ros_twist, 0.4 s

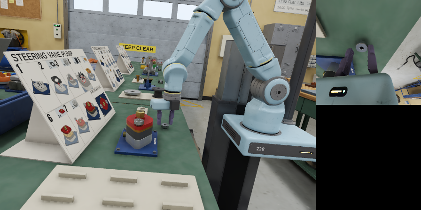R 139 -404 29, 0 1 -100, -32 95 1, 37. Camera 906 -478 312, -96 3 -28, 0 100 9

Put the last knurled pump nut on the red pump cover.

twist: {linear: {x: -0.001, y: -0.003, z: -0.026}, angular: {x: 0.00, y: 0.00, z: 0.00}}
gripper: {position: 0.037}
